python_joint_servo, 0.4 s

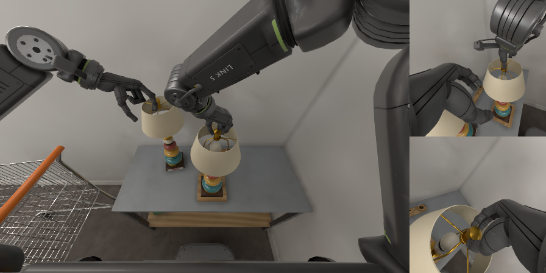R joints 142 -5 -133 102 -57 80 -35, 447 -39 484, 0 0 -100, 31 -95 0, 21, tips 12 22 104, 20 55 105, 5 56 105, -8 34 48, -18 34 44. L joints 88 66 -63 113 118 -72 17, 430 167 575, -32 -36 -88, -75 67 -1, 47, tips 12 -9 105, 20 -69 105, 5 -69 105, -8 -34 55, -18 -32 50. Torso joints 878. Base. Head 0 48. Camera 133 3 806, 67 0 -74, 0 -100 0
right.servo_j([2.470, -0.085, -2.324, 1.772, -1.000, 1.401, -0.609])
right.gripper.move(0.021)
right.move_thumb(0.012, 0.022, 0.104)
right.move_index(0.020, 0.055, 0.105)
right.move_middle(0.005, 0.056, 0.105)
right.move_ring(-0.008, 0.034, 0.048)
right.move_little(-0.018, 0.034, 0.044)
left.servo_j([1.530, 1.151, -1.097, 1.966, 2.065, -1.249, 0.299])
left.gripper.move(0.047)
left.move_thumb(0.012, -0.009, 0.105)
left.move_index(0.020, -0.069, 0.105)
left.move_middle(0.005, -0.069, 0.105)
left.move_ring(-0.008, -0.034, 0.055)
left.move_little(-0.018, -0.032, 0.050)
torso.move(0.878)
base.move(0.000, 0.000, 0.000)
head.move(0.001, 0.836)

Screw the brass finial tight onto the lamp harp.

right.servo_j([2.492, -0.073, -2.324, 1.819, -1.049, 1.348, -0.668])
right.gripper.move(0.027)
right.move_thumb(0.013, 0.019, 0.104)
right.move_index(0.020, 0.058, 0.106)
right.move_middle(0.005, 0.059, 0.106)
right.move_little(-0.017, 0.033, 0.045)
left.servo_j([1.529, 1.150, -1.097, 1.966, 2.064, -1.248, 0.300])
left.move_index(0.020, -0.068, 0.105)
left.move_middle(0.005, -0.068, 0.105)
